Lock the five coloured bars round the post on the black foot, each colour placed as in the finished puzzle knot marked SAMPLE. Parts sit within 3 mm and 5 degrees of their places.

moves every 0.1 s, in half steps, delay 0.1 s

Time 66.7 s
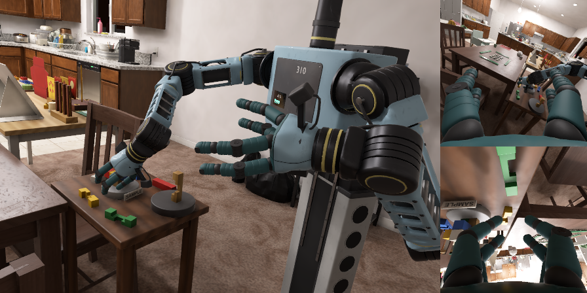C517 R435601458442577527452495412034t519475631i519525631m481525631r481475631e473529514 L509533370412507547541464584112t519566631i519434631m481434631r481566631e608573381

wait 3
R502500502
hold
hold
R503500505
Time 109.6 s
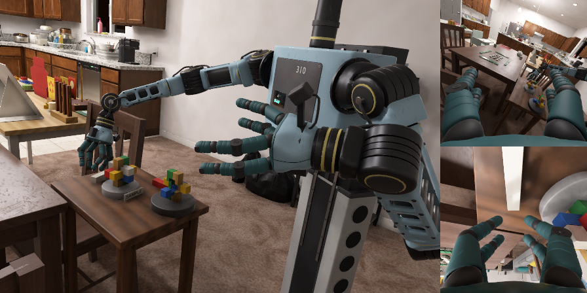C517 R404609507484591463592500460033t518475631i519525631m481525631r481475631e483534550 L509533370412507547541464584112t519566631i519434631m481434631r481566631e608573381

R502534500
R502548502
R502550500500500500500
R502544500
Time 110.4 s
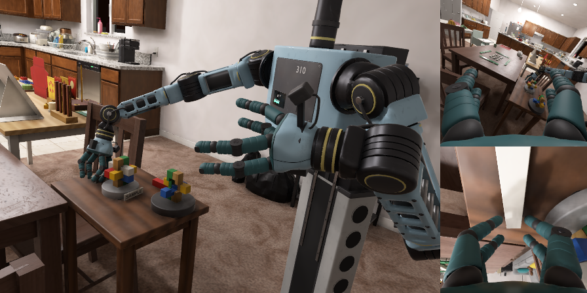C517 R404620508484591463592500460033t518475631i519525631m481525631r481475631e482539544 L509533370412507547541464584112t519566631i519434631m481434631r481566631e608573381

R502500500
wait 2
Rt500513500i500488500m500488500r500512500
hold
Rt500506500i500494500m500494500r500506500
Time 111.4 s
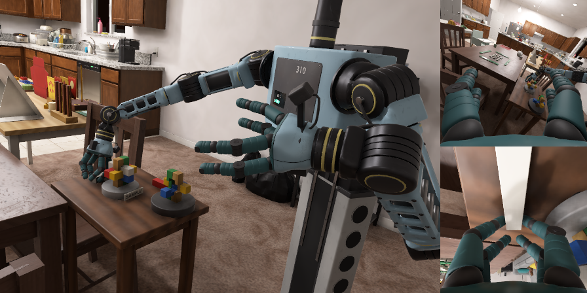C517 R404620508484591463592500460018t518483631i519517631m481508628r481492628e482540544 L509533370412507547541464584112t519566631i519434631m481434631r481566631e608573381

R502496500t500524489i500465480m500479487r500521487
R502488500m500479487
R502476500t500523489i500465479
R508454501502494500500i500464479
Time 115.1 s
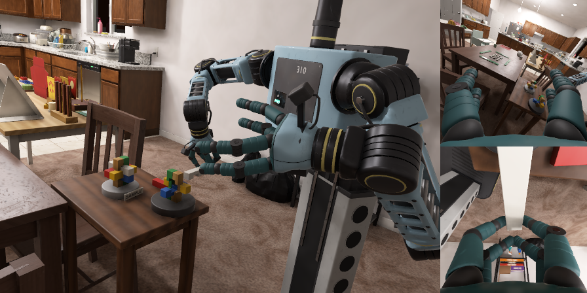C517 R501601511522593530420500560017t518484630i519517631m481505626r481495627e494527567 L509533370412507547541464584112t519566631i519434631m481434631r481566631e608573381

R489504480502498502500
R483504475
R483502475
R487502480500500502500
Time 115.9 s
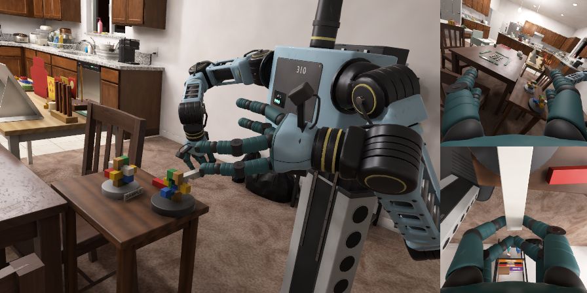C517 R497602506521593531419498559017t518484630i519517631m481505626r481495627e490530562 L509533370412507547541464584112t519566631i519434631m481434631r481566631e608573381

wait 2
R502500498i500463477r500521486
R500500498
R499500496502500500500
R497500495
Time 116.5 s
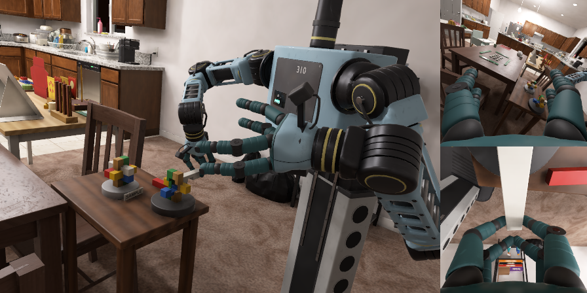C517 R497602505521593531419498559017t518484630i519517631m481505626r481495627e489530562 L509533370412507547541464584112t519566631i519434631m481434631r481566631e608573381

R497500494
R495500491
R493498491
R493498489
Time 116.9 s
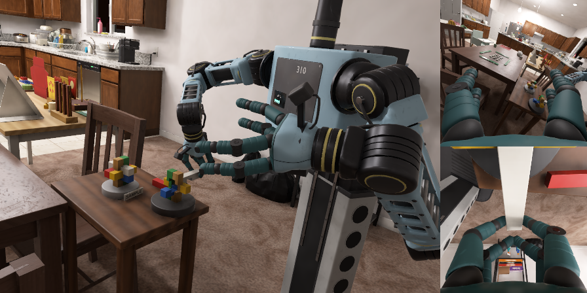C517 R496603504521592532419498559017t518484630i519517631m481505626r481495627e488530560 L509533370412507547541464584112t519566631i519434631m481434631r481566631e608573381

R493498489
R493500489
R491500489
R491500489
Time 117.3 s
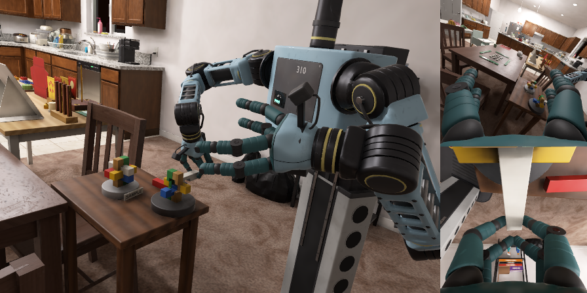C517 R495602502521592532419498559017t518484630i519517631m481505626r481495627e487531558 L509533370412507547541464584112t519566631i519434631m481434631r481566631e608573381

R491498489
R491498489
R491498489
R491500489
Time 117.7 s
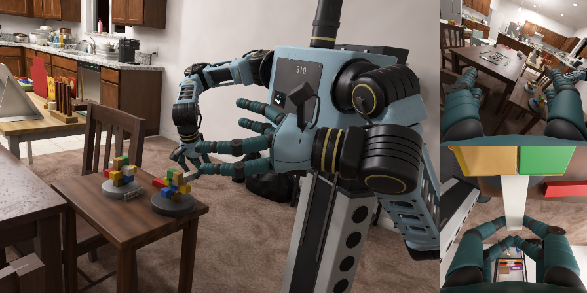C517 R493602500521592532419498559017t518484630i519517631m481505626r481495627e486531557 L509533370412507547541464584112t519566631i519434631m481434631r481566631e608573381

R492500487
R494500487
R493500489
R493498489t500521491i499463476
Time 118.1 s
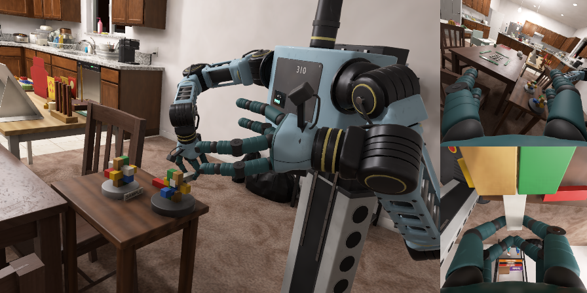C517 R491602498521592532419498559017t518484630i519517631m481505626r481495627e485532555 L509533370412507547541464584112t519566631i519434631m481434631r481566631e608573381

R491498489
R491498489
R491500489
R493500489500500502500
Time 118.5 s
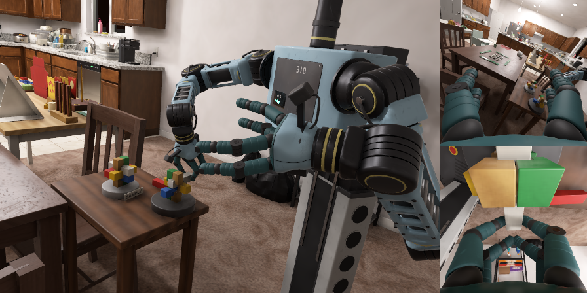C517 R490602496521592532419498559017t518484631i519517631m481505626r481495627e484532553 L509533370412507547541464584112t519566631i519434631m481434631r481566631e608573381

R493500489
R491498489
R491498489
R492498487
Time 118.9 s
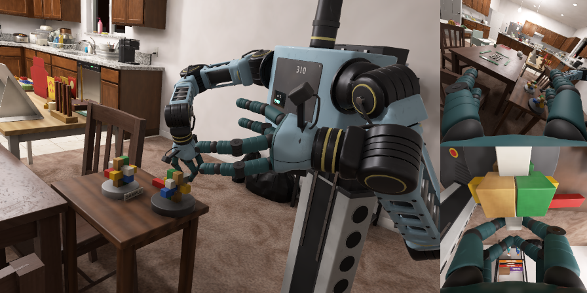C517 R488602494520593532419497559017t518484631i519517631m481505626r481495627e483533551 L509533370412507547541464584112t519566631i519434631m481434631r481566631e608573381

R494500487
R493500489
R493500491e491492489
R495500491e493494491
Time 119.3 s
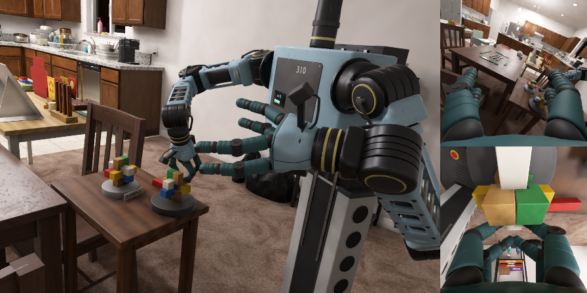C517 R487603492520593532419497559017t518484631i519517631m481505626r481495627e482533549 L509533370412507547541464584112t519566631i519434631m481434631r481566631e608573381

R497500494
R497498494
hold
R500498498
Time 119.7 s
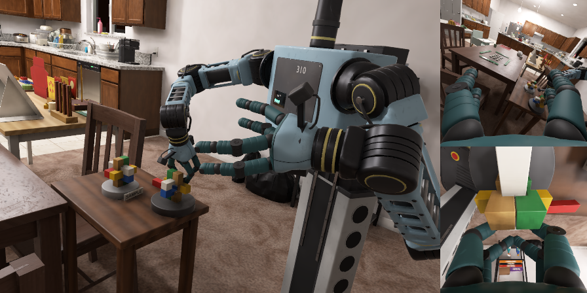C517 R486603491520593532419497559017t518484631i519517631m481505626r481495627e481533547 L509533370412507547541464584112t519566631i519434631m481434631r481566631e608572381

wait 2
R502500502t500512496i500480491m500489494r500511494
R502502502t500499500i500499500m500501500r500501500
R502500500t500498500i500502500m500502500r500498500
Rt500496500i500504500m500504500r500496500
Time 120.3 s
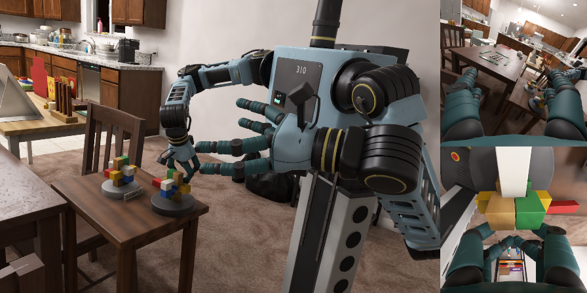C517 R486603491520593532419497559018t518483631i519518631m481506627r481494627e481533547 L509533370412507547541464584112t519566631i519434631m481434631r481566631e608572381

R502496500t500493500i500507500m500511502r500489502
R502492502t500493500i500508500m500513503r500487503
R502480502500502500500t500496500i500504500m500513503r500487503
R499466504499506504500i500501500m500509502r500491502
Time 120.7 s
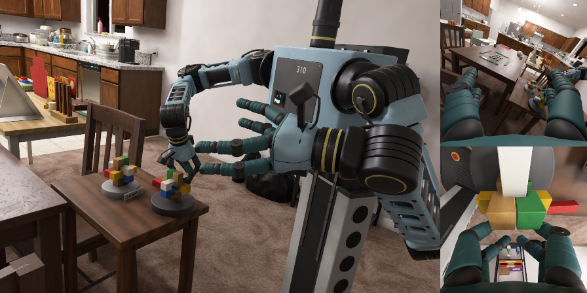C517 R486602491520593532419497559032t518476631i519524631m481515628r481485629e481533547 L509533370412507547541464584112t519566631i519434631m481434631r481566631e608572381

R497450506498520512500r500494501
R492436511497536520500m500503501
R488424516496560532500m500502501
R483422522494580540500
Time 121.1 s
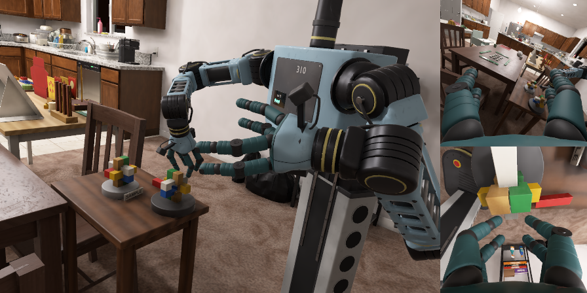C517 R485595491518594529425494566035t518475631i519525631m481523630r481476630e482530550 L509533370412507547541464584112t519566631i519434631m481434631r481566631e608572381

R480428526492596543500
R478438527490604543500
R476456527490610539500
R474472527491612535500
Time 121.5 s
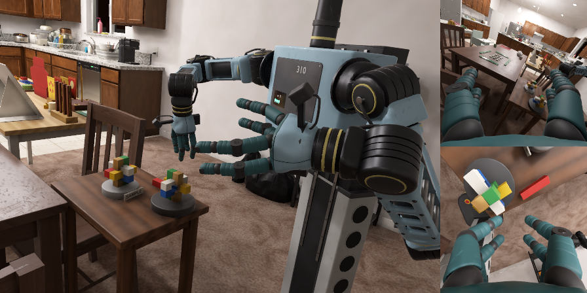C517 R482583495507598518468485593034t518475631i519525631m481525631r481476631e487524560 L509533370412507547541464584112t519566631i519434631m481434631r481566631e608572381

R476486527492614529500
R476494527490616527500
R476498527488616525500
R476500527485616524500
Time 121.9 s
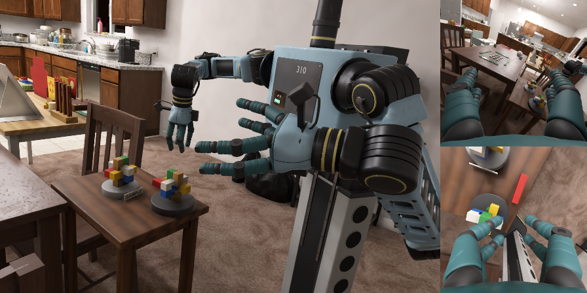C517 R477580499498599511533490594034t518475631i519525631m481525631r481476631e493521567 L509533370412507547541464584112t519566631i519434631m481434631r481566631e608572381

R474500527483616522500
R474498525483616522500
R474498525481616518500
R474498525482616514500
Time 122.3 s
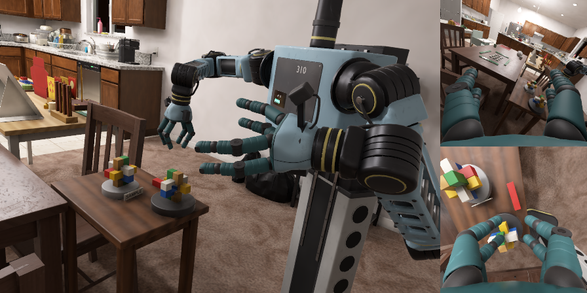C517 R473580503491599506584504554034t518475631i519525631m481525631r481476631e499520573 L509533370412507547541464584112t519566631i519434631m481434631r481566631e608572381

R474498527481616507500
R474500527482616501500
R474500527484616498500
R474498527486618496500
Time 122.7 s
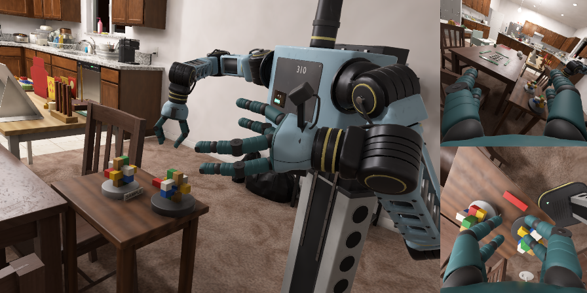C517 R468580507488599502599512491034t518475631i519525631m481525631r481476631e503518576 L509533370412507547541464584112t519566631i519434631m481434631r481566631e608572381

R474500527487618494500
R474498527487618494500
R474500527489618492500
R474506525491616493500
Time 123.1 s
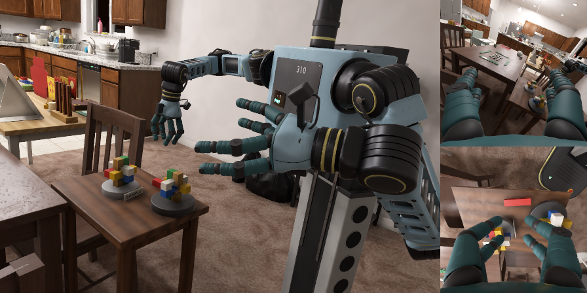C517 R463580511493600500566505425034t518475631i519525631m481525631r481476631e505517577 L509533370412507547541464584112t519566631i519434631m481434631r481566631e608572381

R472528524491616489500
R472552524492614487500
R474588525494612485500
R476614525494608483500e478522485
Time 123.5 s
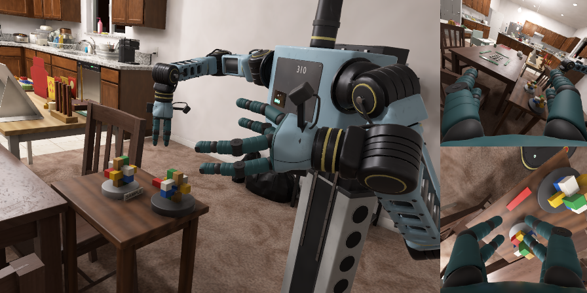C517 R459584515499600499515499401034t518475631i519525631m481525631r481476631e504518577 L509533370412507547541464584112t519566631i519434631m481434631r481566631e608572381

R479626523497598481500e471526478
R481618522498584484500
R488592516500562488500
R492562511501542492500
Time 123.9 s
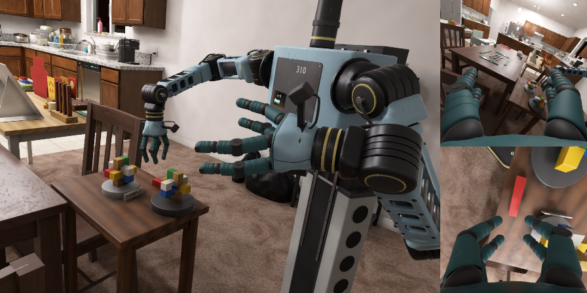C517 R455603518508600495459498409034t518475631i519525631m481525631r481476631e500522574 L509533370412507547541464584112t519566631i519434631m481434631r481566631e608572381

R497532506
R500514502
R502504500
hold
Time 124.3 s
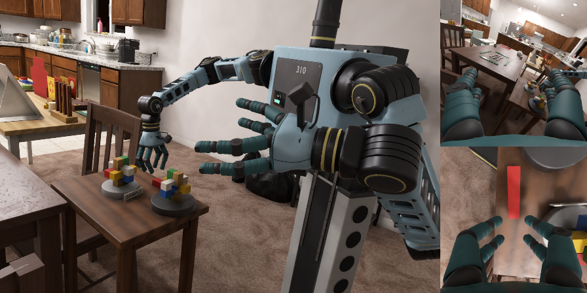C517 R454611520511599494443501418034t518475631i519525631m481525631r481476631e498525572 L509533370412507547541465584112t519566631i519434631m481434631r481566631e608572381

hold
hold
R502506500
R502516500
R502534498
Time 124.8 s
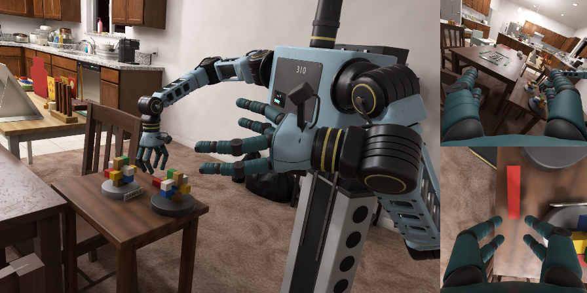C517 R454611520510599494443501418034t518475631i519525631m481525631r481476631e498525572 L509533370412507547541464584112t519566631i519434631m481434631r481566631e608573381

R502548498
R502550500
R502544500498500502500
R502530502
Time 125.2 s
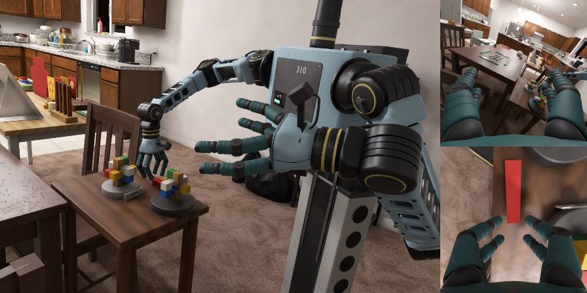C517 R454618519511599494443501418034t518475631i519525631m481525631r481476631e497527570 L509533370412507547541464584112t519566631i519434631m481434631r481566631e608572381

R502518500
R502508500
hold
hold
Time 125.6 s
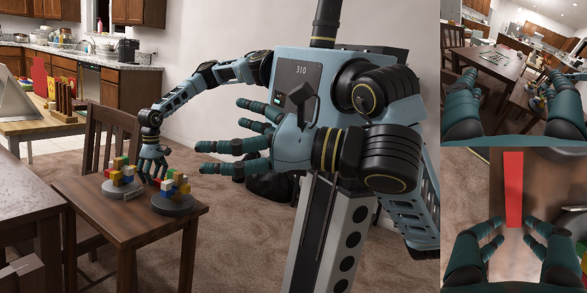C517 R454622520510599493443500418034t518475631i519525631m481525631r481476631e496529569 L509533370412507547541465584112t519566631i519434631m481434631r481566631e608572381

hold
Rt500512500i500488500m500488500r500511501
hold
Rt500509500i500491500m500492500r500508500
Rt500505497i500489496m500490496r500509496
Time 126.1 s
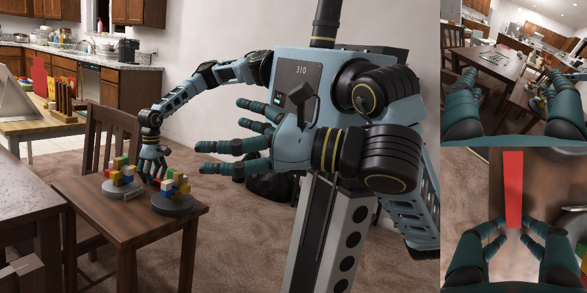C517 R454622520510599493443500418020t518482631i519519632m481517631r481482631e496529569 L509533370412507547541464584112t519566631i519434631m481434631r481566631e608573381

Rt500514493i500476488m500480489r500520489
Rt500522488i500465479m500471481r500529482
R502498500m500477485r500523486
R502496500t500523489i500465480m500478487r500522487
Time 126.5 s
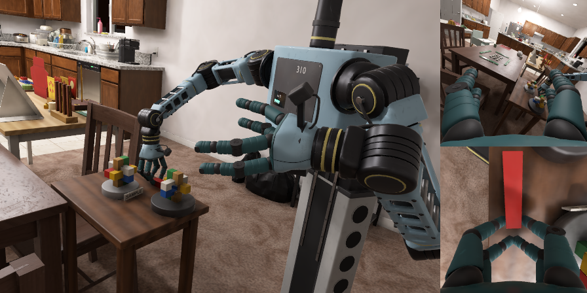C517 R454622519510599493443500418017t518484630i519517631m481505626r481494626e496529569 L509533370412507547541464584112t519566631i519434631m481434631r481566631e608573381

R502488500i500465479
R502476498
R505454495500494500500
R510428489500486502500
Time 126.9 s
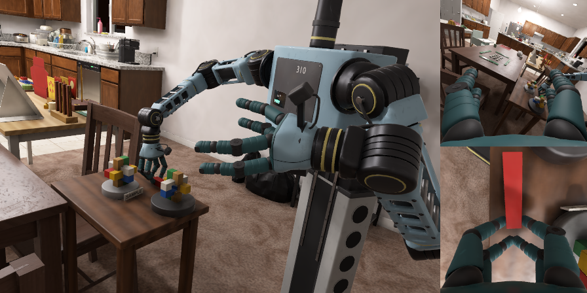C517 R454621519510599493443500418017t518484630i519517631m481505627r481494627e497528570 L509533370412507547541464584112t519566631i519434631m481434631r481566631e608573381

R519400482499476504500
R526374471499464504500
R533360464499454506500
R538354457499444506500
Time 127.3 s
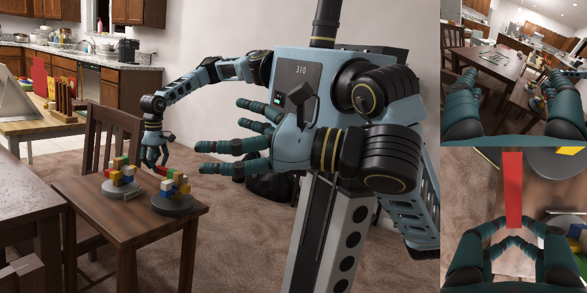C517 R457603516508599493455498411017t518484630i519517631m481505627r481494627e501522574 L509533370412507547541464584112t519566631i519434631m481434631r481566631e608573381

R543366450499434506500
R550388442499424508500
R558420431501412508500
R568450421501398508500e463502473
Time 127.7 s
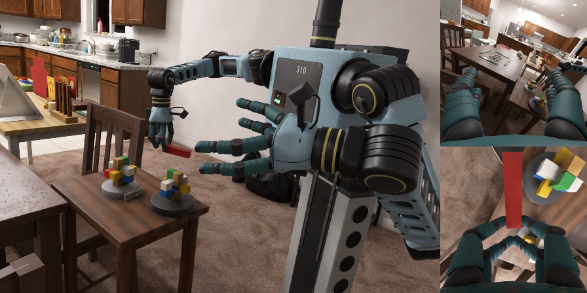C517 R463585509506600495485496401017t518484630i519517631m481505627r481494627e501519575 L509533370412507547541464584112t519566631i519434631m481434631r481566631e608573381

R575476414503388508500e451508461
R577488410503384508500
R577496410503382508500
R579498410505382507500
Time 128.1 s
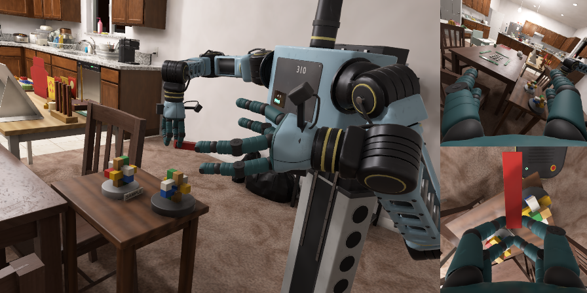C517 R474579496502600499543498410017t518484630i519517631m481505627r481494627e495520569 L509533370412507547541464584112t519566631i519434631m481434631r481566631e608572381

R580498408505382507500
R580498408507382505500
R580500408510382503500e432516383
R580500408510382503500
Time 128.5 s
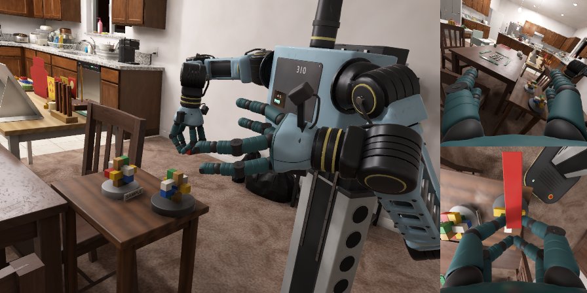C517 R486578481497600502590503457017t518484630i519517631m481505627r481494627e484524556 L509533370412507547541464584112t519566631i519434631m481434631r481566631e608573381

R577508410512384502500
R577520414512388502500
R572544419512394500500
R565574426510402499500
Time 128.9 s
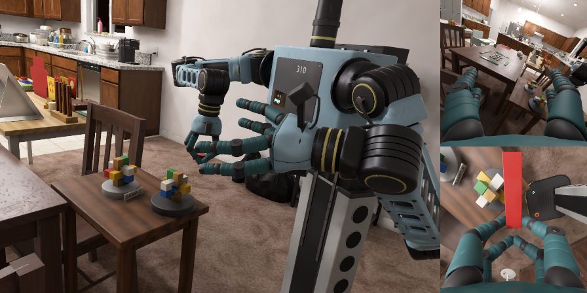C517 R498580466493600507598505521017t518484630i519517631m481505627r481494627e475527534 L509533370412507546541464584112t519566631i519434631m481434631r481566631e608572381

R555598437510414499500
R543612450508426499500
R529606468506442499500
R510586485504460499500
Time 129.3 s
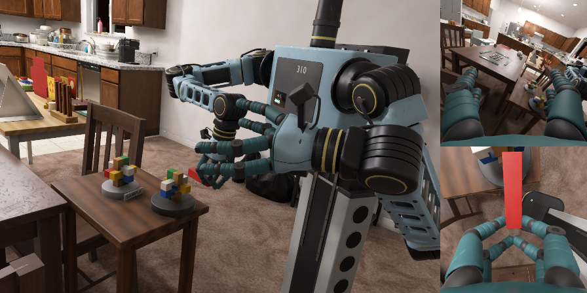C517 R508594455489599509574502567017t518484630i519517631m481505627r481494627e474533515 L509533370412507547541464584112t519566631i519434631m481434631r481566631e608572381

R498560500502476500500
R491536507
R491518509
hold
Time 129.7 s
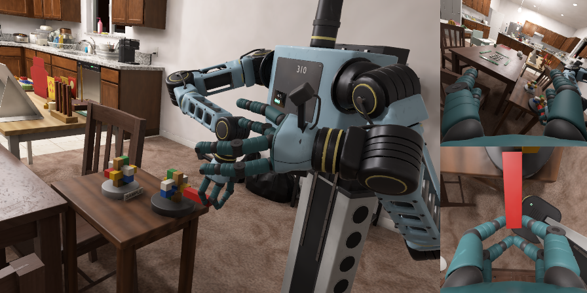C517 R509605453488599510560499580017t518484630i519517631m481505627r481494627e476537511 L509533370412507547541464584112t519566631i519434631m481434631r481566631e608572381

hold
hold
hold
hold
Rt501522490i499464478m500478485r500522486
